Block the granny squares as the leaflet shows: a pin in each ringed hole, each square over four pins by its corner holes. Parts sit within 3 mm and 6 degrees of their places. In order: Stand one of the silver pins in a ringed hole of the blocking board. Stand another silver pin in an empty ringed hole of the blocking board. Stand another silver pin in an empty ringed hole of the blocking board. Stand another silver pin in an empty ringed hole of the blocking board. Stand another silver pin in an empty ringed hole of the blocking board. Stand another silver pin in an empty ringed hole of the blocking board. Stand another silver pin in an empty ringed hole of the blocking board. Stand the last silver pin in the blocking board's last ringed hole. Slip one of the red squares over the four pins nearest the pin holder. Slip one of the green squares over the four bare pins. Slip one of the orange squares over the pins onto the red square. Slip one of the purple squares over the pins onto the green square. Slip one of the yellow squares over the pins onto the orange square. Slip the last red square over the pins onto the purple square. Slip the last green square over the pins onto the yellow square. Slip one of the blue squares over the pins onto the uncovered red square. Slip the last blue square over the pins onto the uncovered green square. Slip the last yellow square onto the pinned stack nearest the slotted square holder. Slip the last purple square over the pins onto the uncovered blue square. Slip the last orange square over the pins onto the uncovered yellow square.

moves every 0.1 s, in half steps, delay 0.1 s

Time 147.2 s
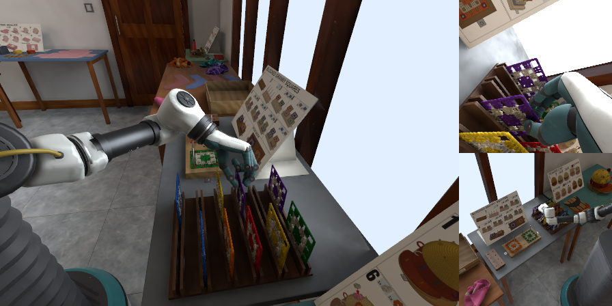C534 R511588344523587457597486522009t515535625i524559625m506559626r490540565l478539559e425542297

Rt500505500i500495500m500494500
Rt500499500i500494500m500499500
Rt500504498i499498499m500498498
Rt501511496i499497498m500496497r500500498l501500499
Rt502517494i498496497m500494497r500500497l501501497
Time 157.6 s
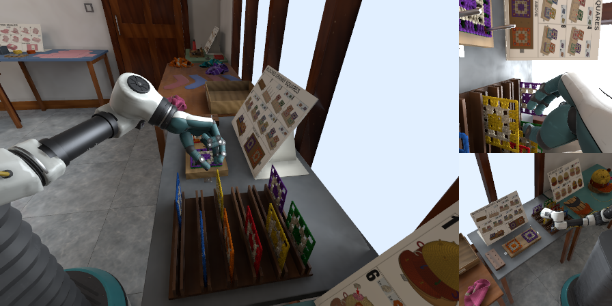C534 R494578348544576453576497565020t515529624i524564625m506564625r490540566l479539559e416545285

R521504472533556502500
R512502481526544501500
R506500490517528502500
R500498496509514499500
R499498498
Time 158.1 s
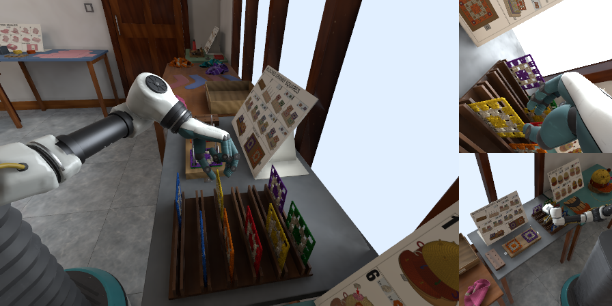C534 R498580342523589461596486524020t515529624i524564625m506564625r490540566l479539559e422542286

hold
hold
R498514501498502501500
R499532503t500501500
R498538504500502500500t501505499i500499500m500498499
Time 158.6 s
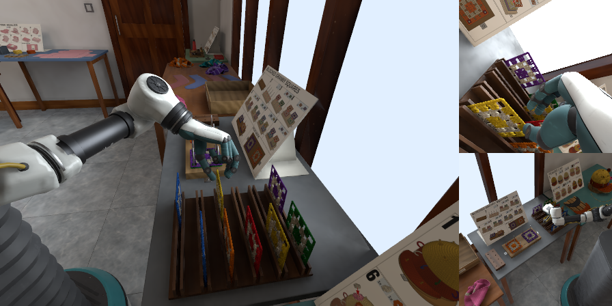C534 R499580341522590462596485522020t515529624i524564625m506564625r490540566l479539559e422543286

R497530502t500505500i500496500m500495500
R498516501t500504500
Rt500503500i500496500m500496500
Rt500504500i500496500m500495500
Ri500496500m500495500
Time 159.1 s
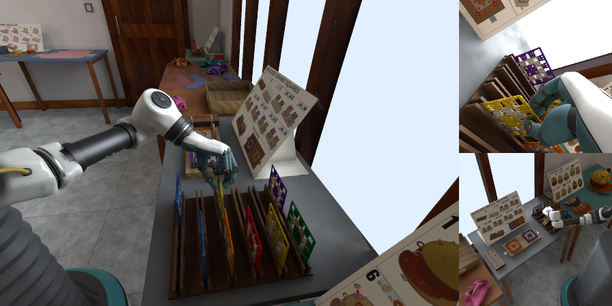C534 R499588342521590461597486521010t515535624i524560625m506559625r490540566l479539559e419544289

Rt500503500i500495500m500495500
Rt500499500i500495500m500499500
Ri500495500
Rt500504499i500499499m500498499
R497498499t501511497i499498498m500495498r500501499l500500499
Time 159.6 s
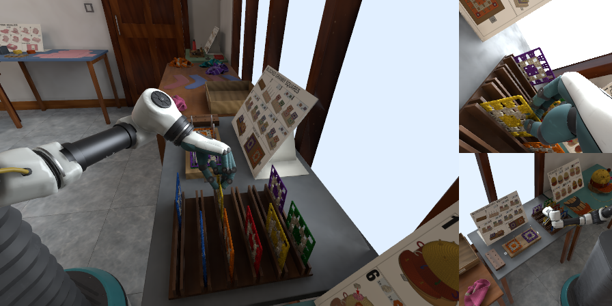C534 R499588342521590461597486521004t515535625i524554626m506555626r490540566l479539559e419544288

Rt501516495i498496498m499493497r500500497l500500497
Ri498494498m499493497l501500497
R498492501r500500497
R498470501r500500497l501501498
R499448503497498499500l500500498
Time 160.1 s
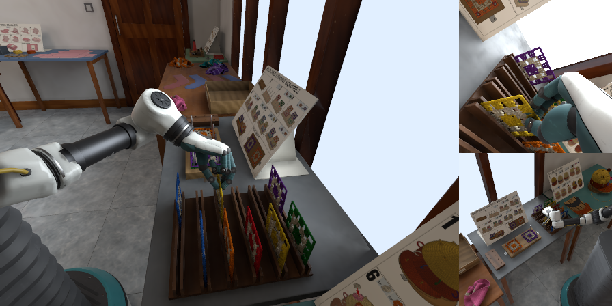C534 R498588341521590461597486521001t515538624i523554625m506554625r490540563l479539556e419544288

R496440509487488498500r500500497l500500498
R491446521475474496500l500500498
R482458540462460494500r500501497l500501498
R476466560454452492500
R473474573448448490500
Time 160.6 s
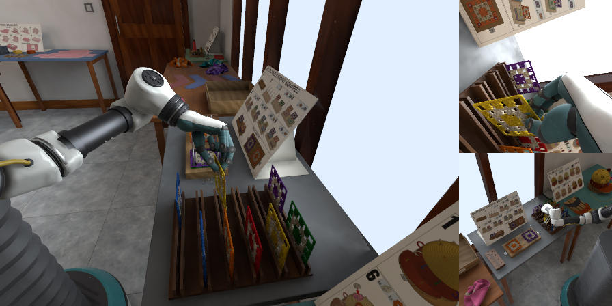C534 R497576345531582452591488539001t515538624i523554625m506554625r490540559l479540553e419544291

R470480580447446491500r499501499l500501499
R466486582447446491500
R465488584448446490500
R465490584449448492500r500501499l500501499
R464492585449448492500
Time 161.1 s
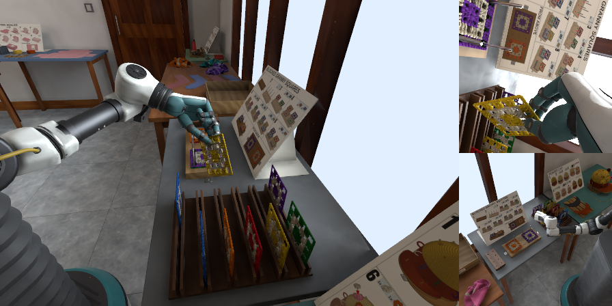C534 R492570363559555441566508574001t515538624i523554625m506554625r490541557l478541552e407549308

R463496584448446493500
R461500585448446493500
R463502584449448492500
R463506581449448492500
R463508581447446491500
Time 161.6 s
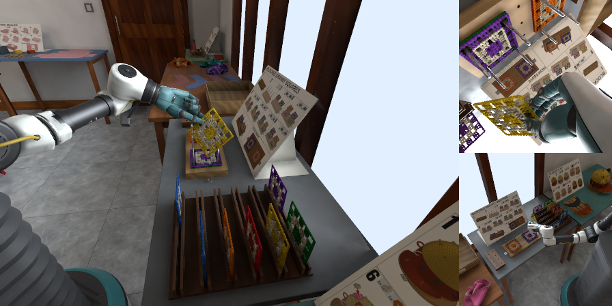C534 R483569388589523460526547585001t515538624i523554625m506554625r490542556l478542551e397548321

R465510580447446491500
R465514575448448490500
R467516574449448492500
R467520572448448493500
R470524568448448490500
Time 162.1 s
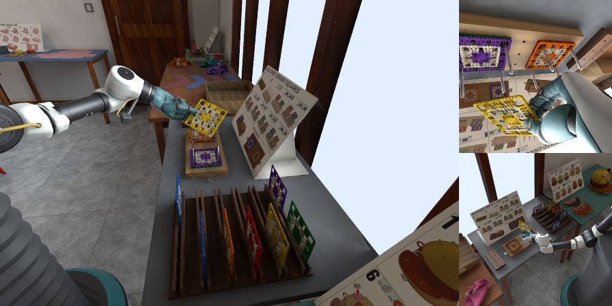C534 R475572409600506495498578562001t515538624i523554625m506554625r490542556l478542551e391545331

R471530563448446490500
R476532555449448492500
R480532546452450493500
R485532534457456493500
R490526519467466494500
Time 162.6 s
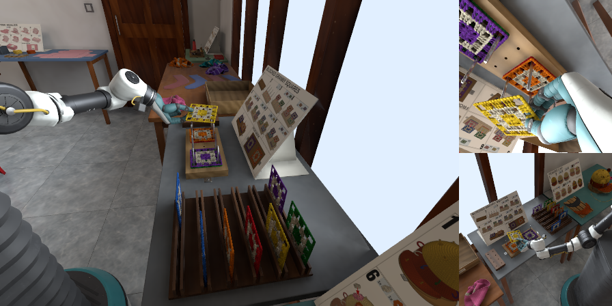C534 R469580427592506538487598516001t515538624i523554625m506554625r490542556l478542551e391540341

R495516507479478496500
R498506501490488499500
hold
R497496499
hold
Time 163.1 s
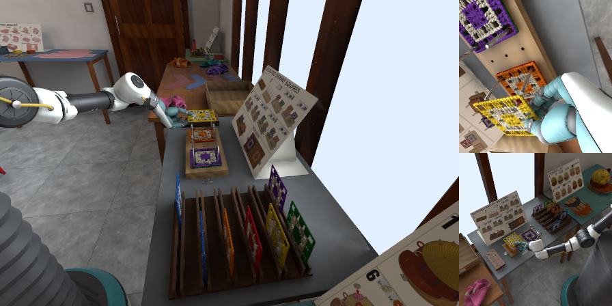C534 R467585432582513556490599492001t515538624i523554625m506554625r490542556l478542551e393538343

hold
Rm500492496r500501499
hold
R498496497
hold
hold
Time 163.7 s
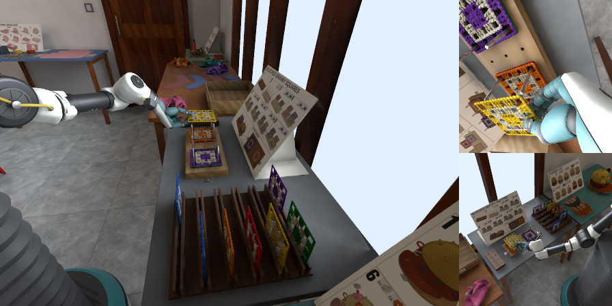C534 R467586431582513555489599492001t515538624i523554625m507554625r490543556l478542551e393538343

hold
R499510498498500497500
R500522500496500493500
R500528500498500497500
R500524500499500505500
R499518498498500513500
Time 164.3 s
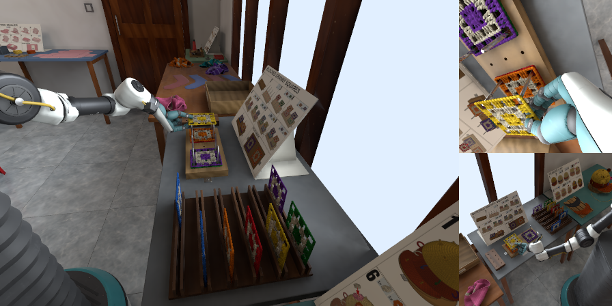C534 R467590431583512555492599490001t515538624i523554625m507554625r490543556l478542551e394537344

R498512501497500515500
R498510501497500518500
R500510500498500520500
R500508500497500518500
R498506501497500515500t500510496i500496498m499495497
